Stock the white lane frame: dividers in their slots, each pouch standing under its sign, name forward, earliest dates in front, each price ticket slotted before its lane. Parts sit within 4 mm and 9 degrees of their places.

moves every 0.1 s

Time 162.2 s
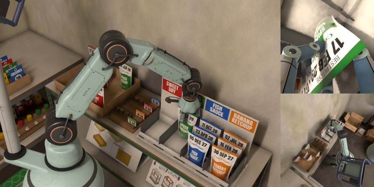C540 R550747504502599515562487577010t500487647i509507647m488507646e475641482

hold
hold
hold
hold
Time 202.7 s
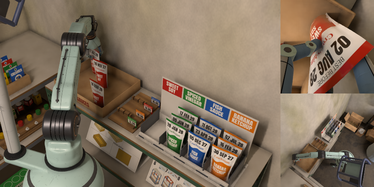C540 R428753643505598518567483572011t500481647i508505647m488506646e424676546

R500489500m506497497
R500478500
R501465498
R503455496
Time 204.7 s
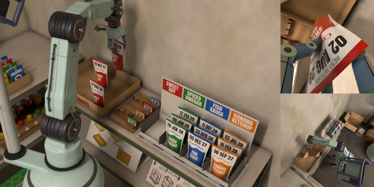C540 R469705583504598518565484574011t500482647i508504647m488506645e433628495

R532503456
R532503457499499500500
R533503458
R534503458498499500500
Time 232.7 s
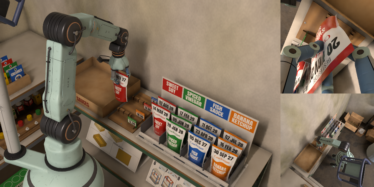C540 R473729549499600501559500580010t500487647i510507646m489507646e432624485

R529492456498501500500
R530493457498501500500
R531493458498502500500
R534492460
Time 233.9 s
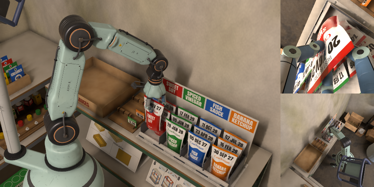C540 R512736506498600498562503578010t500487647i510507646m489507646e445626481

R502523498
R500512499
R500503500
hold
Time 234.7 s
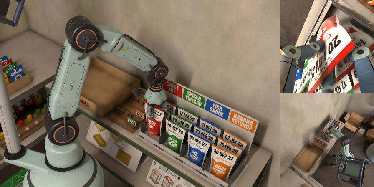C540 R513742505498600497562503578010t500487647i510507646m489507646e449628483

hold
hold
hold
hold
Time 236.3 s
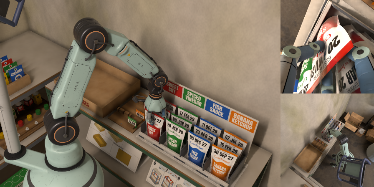C540 R513753505498600497563503578010t500487647i510507646m489507646e455631486

R500500500
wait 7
R500500500t500505497i496496497m504497497
Rt500496499i504501499m497501499
Rt500486500i514506500m488506500
Rt500483500i517508501m485508501
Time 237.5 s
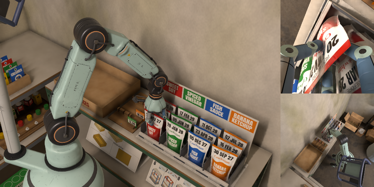C540 R513753505498600497563503578019t500481647i514509646m485509646e455631486

Rt500486500i516508501m486507501
Rt500493500i508504501m492504501
Rt500498500m497501500
hold
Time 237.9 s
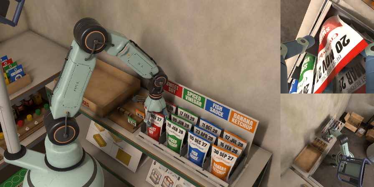C540 R513753505498600497563503578048t500468647i528516647m472516647e455631486

R500497500i499500500
R500491500
R500482500
R499471501
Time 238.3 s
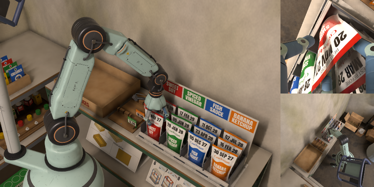C540 R513749505498600498563503578048t500468647i527516647m472516647e452629485

R497465506
R493466515
R487471526
R483479536501500499500
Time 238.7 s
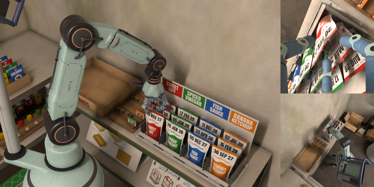C540 R509734512498600497563503578048t500468647i527516647m472516647e444626482

R480489541502500499500
R480498541502499499500
R482509537502499499500
R484522532502500500500
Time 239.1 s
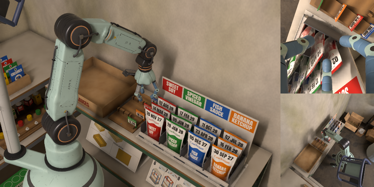C540 R501733529501600499562500578048t500468647i527516647m472516647e441626485

R487534525
R491543517
R495546511
R497543506
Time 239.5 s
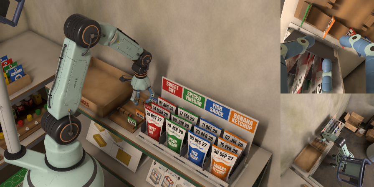C540 R497751538500600500563500578048t500468647i527516647m472516647e448631495

R498535503
R499525501
R500515500
R500506499
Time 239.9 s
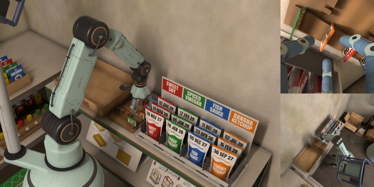C540 R497762539500600501563499578048t500468647i527516647m472516647e453635500

R500501499
hold
hold
hold
R500508500t500505500i495497500m505498500
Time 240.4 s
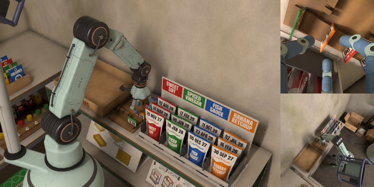C540 R497763539500600501563499578048t500468647i527516647m472516647e453635500

R500515500
R500518500t500505500i495497500m505498500
R500516500t500505500i496497500m505497500
R500511500t500503499i496497498m504497498
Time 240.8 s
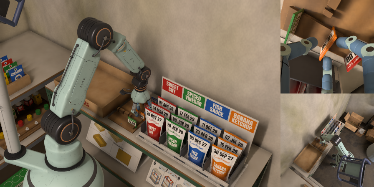C540 R497770539500600501563499578035t500474647i522513647m478513647e456639503

Rt500508497i489493495m510494496
Rt500503499i495498498m504498499
Rt500506498i492496497m507496497
Rt500497501i504502502m497502502
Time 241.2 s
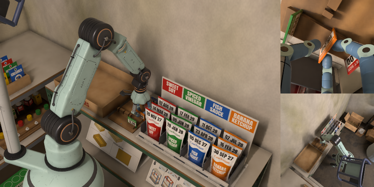C540 R497771539500600501563499578020t500480645i514508644m485509644e457639504

Rt500497502i506503503m496502502
Rt500504502i496497501m504497501
Rt500505502i496498501m504497501
Rt500506501
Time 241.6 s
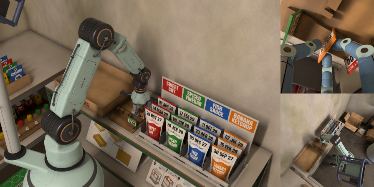C540 R497771539500600501563499578017t500482647i513508646m486508646e457639504

Rt500507500i498499501m502499501
Rt500508499
Rt500509498
hold
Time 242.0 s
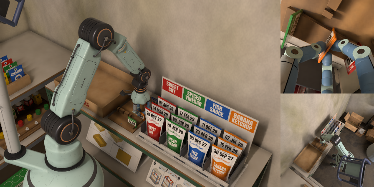C540 R497771539500600501563499578009t500490647i512507647m488507647e457639504

Rt500507498
Rt500509497i500498499m502498499
Rt500510496
Rt500509495i499496498m502495498
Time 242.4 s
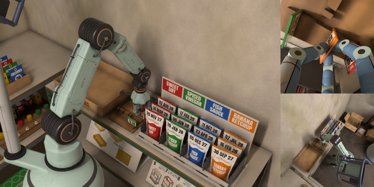C540 R497771539500600501563499578008t500494647i512509647m488509647e457639504

Ri499494498m502493498
Rt500507495i499492497m502491497
R500499500
R500493500
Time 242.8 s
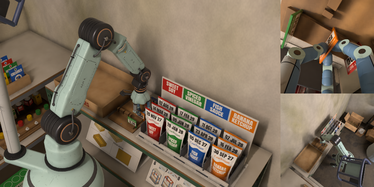C540 R497770539500600501563499578007t500493646i512507646m488507647e457639504

R500485500
R500471500
R501459499
R501450497
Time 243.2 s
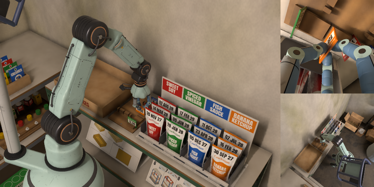C540 R497758538500600501563499578007t500493646i512507646m488507647e451634498

R501447495
R502446492
R503448488
R505451481
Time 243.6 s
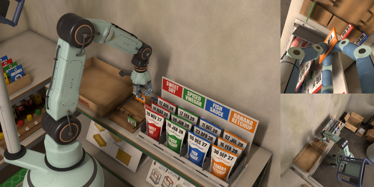C540 R498735535501600501563499578007t500493646i512507646m488507647e441627487

R507457474
R508472466500500500500
R510487461
R512501455500500499500
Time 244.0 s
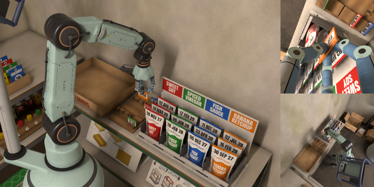C540 R501722520501600502563498578007t500493646i512507646m488507647e434623478

R515511452501500499500
R519517452501500499500
R524519453501500498500
R527520455501500498500
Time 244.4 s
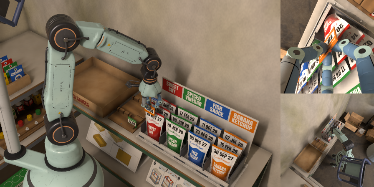C540 R509728500502600504563495578007t500493646i512507646m488507647e435623476

R530520458501500498500
R532520460501500498500
R534520461501500497500
R537521462502500497500
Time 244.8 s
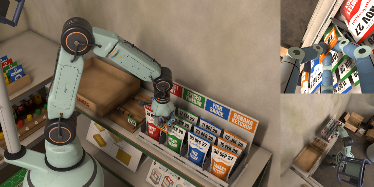C540 R522737482505600507562492578007t500493646i512507646m488507647e448626474

R538521463
R538521465501500498500
R539521466501500497500
R540521466502501497500
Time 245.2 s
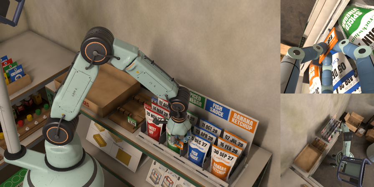C540 R539745466507599510562488578007t500493646i512507646m488507647e465632469

R540521466
R540521467501500498500
R540521467501500497500
R540521467501500497500
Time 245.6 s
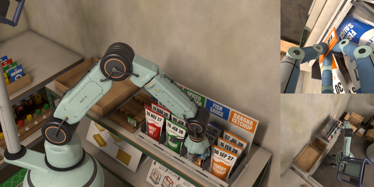C540 R556754451510599512562484577007t500493646i512507646m488507647e481643460

R539521469501500498500
R533519476
R526517484
R518515496
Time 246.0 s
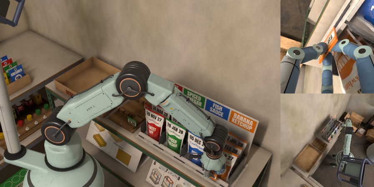C540 R570762440510599514562483577007t500493646i512507646m488507647e493655453

R511512504
R506507505
hold
hold
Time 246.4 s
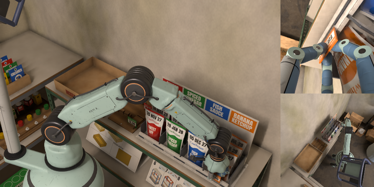C540 R573765441511598513562483577007t500493646i512507646m488507647e495658453

hold
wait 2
R500501501
R501502501499500500500
R502503502498500501500
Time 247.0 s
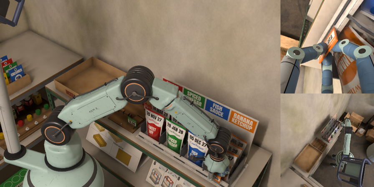C540 R573766441511599512562483577007t500493646i512507646m488507647e495659453

R502503502497500501500
R501503502497500501500
R500504501
R500505500
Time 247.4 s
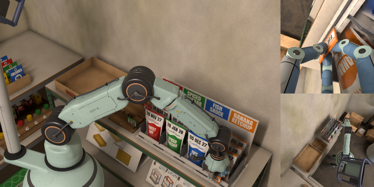C540 R574768442510599509562487577007t500493646i512507646m488507647e496660454

R500506500
R500506500
R500506500
R500506500
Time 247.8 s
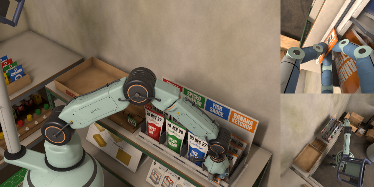C540 R574770442510599509562487577007t500493646i512507646m488507647e497661454

R500506500
R500504500
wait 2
R500501500t500501500i500500501m500499500
Rm500499500
Rt500499500i501500500m499500500
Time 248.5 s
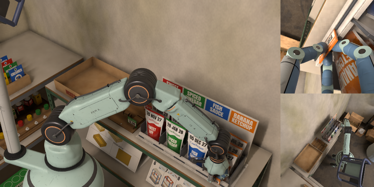C540 R574772442510599509562487577009t500492647i512508647m488508647e498662454

Rt500498499i503501499m497501499
Rt500495499i505502499m495502499
Rt500484500i513506500m488506500
Ri514507501m489506501
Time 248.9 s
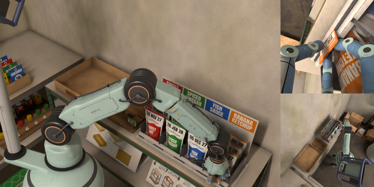C540 R574772442510599509562487577026t500481646i519511646m481511646e498662454

Rt500491501m493503501
R500499500i504502500m499500500
R500493500i501501500m502499500
R499485499i497498500m502499500
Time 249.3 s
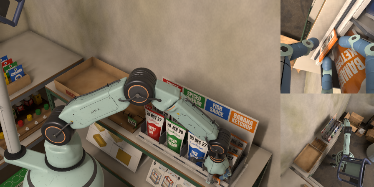C540 R574770442510599509562487577037t500476647i526515646m478513647e497661454

R498472499i495497501
R498461500
R497452502i497498500
R494449504
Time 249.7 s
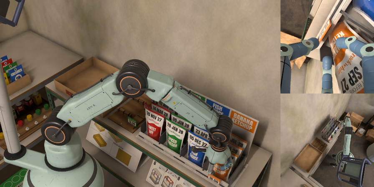C540 R572752442510599509562486577033t500476647i522512647m479512647e492654455

R490448508
R486451511
R479456516
R473463522
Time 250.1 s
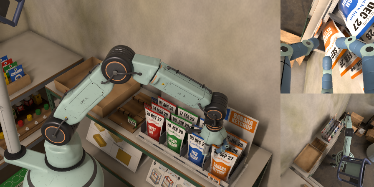C540 R565731448510599509562486577033t500476647i521512647m479512647e480642459

R467471529500500501500
R465480533499500502500
R466484538499500502500
R470486542499500502500
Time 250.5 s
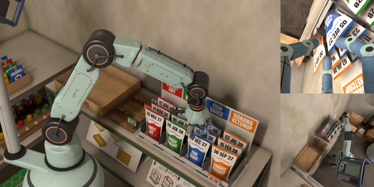C540 R550723463509599508562488577033t500476647i521512647m479512647e465632467

R474487545499500502500
R477487546499500503500
R479487548499500503500
R480487549499500502500
